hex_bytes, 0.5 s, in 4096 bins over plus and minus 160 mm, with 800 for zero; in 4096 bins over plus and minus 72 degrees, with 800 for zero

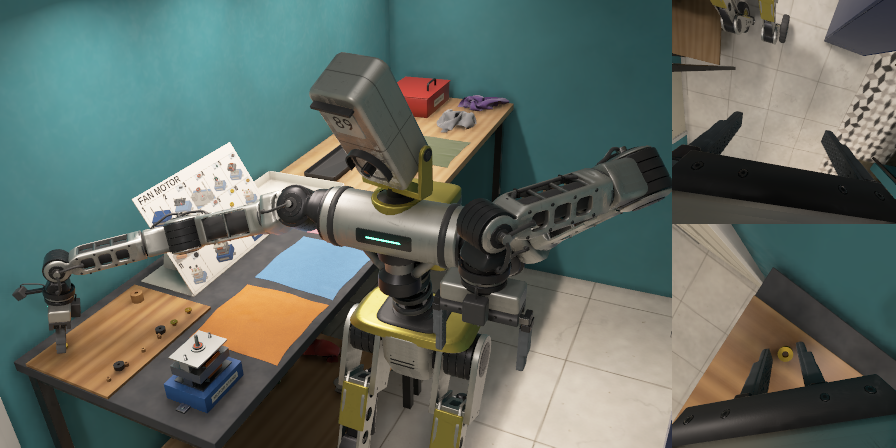R -719 945 1240, -19 98 -8, -35 0 94, 34. L 171 635 763, 0 100 0, 89 0 -46, 110. Base. Camera 970, -3 47 88, 100 7 0

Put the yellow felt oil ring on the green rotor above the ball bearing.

7FB804815800800800BBC800800800800800800000800800800
